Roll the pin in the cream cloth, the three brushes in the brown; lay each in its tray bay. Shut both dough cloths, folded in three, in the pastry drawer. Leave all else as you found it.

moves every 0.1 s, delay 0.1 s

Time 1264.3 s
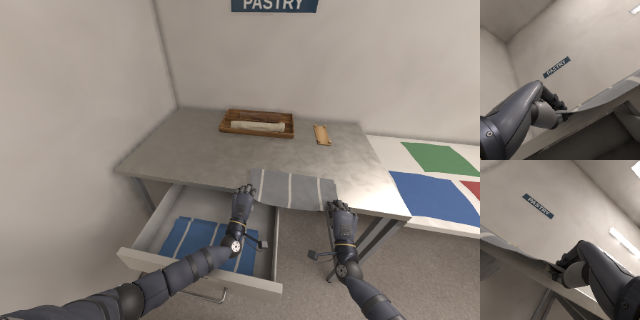C540 R588645357515534593505406534001t515535626i521551626m503552627r487548622l473549610e598627231 L515643373528533590490594469001t515465625i521449626m504448626r488453622l473451609e435631277 E511540

Rt504535484i498480491 Lt501490497i499506498m500503498
Ri497480491 Lt502478492i498512495m500506496
Lt504467486i498517492m501508495
Lt504465484i498519491m501509495
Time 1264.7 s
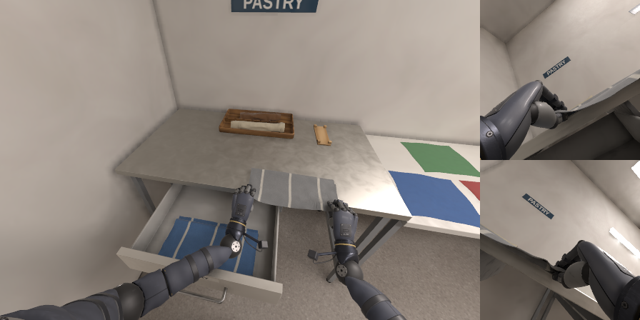C540 R588645357515534593505406534000t515536625i522551626m502551626r487548622l473549610e598627231 L515643373528533590490594469000t514464625i520450626m504449626r488453622l473452609e435631277 E511540

hold
Rm503489495
hold
hold
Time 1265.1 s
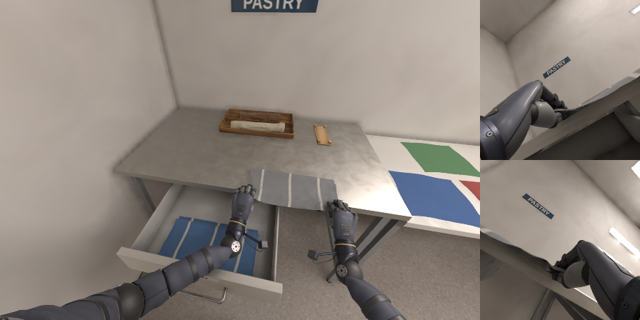C540 R588645357515534593505406534000t515536626i522551626m504552627r487548622l473549610e598627231 L515643373528533590490594469000t514462625i522449626m505449626r488453622l473452609e435631277 E511540

R500499502499499501500t503535484 L500505498497501501500
R500496503497499501500m500488494e498502496 L500504499495501501500
R501493503495500501500 L500499500494500502500
R501491503494500501500 L500495501493500502500
